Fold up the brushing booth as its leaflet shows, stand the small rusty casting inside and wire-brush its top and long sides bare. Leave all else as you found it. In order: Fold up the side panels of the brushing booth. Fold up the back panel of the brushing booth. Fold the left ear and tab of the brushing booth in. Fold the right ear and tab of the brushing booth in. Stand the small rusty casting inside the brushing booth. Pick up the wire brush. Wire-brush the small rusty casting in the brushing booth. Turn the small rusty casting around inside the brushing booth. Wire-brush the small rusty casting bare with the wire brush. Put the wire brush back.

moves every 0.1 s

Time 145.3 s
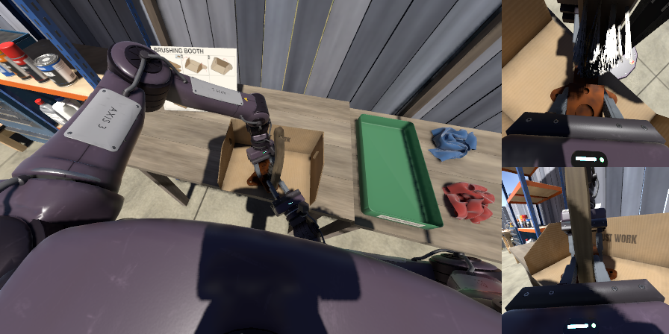C560 R519647320455500590590500545029e605601239 L514655331519591462410500456056e447547323

R496500509
R496499506
R497499503
hold
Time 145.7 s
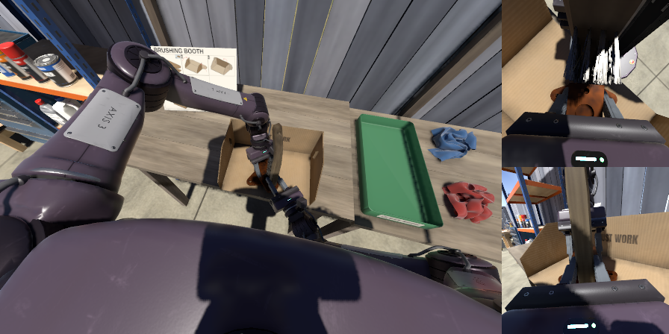C560 R518647324455500589589501545029e604602241 L514655331519591462411500455056e446547323

hold
R504498506
R515498513
R511498512
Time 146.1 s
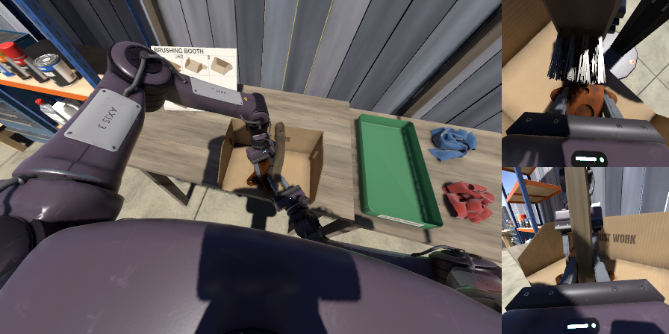C560 R521647326455500589589501545029e605600241 L514655332519591462411500455056e447547323

R490497501
R474498493
R466498489
R478497496
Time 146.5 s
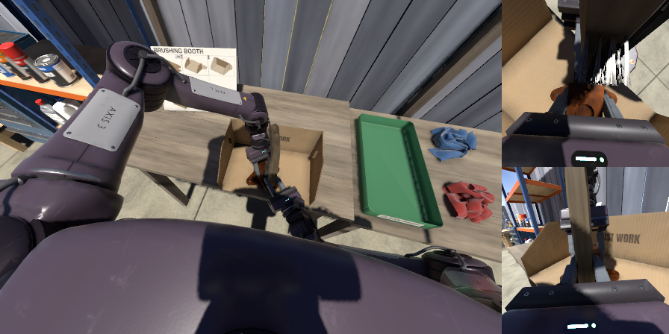C560 R515647323456500590590500544029e602604241 L513655332519591462410500455056e446547323

R501497507
R519496516
R527497520
hold
